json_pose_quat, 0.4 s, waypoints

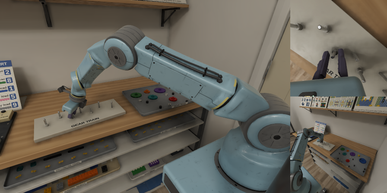R 644 431 45, 23 32 -92, 81 -58 0, 24. Camera -67 413 455, 79 -42 -45, -47 -88 1
{"arm": {"position": [0.644, 0.431, 0.045], "rotation": [0.091, -0.872, -0.447, -0.180], "gripper": 0.024}}

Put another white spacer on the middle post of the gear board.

{"arm": {"position": [0.646, 0.378, 0.088], "rotation": [0.087, -0.881, -0.429, -0.182]}}
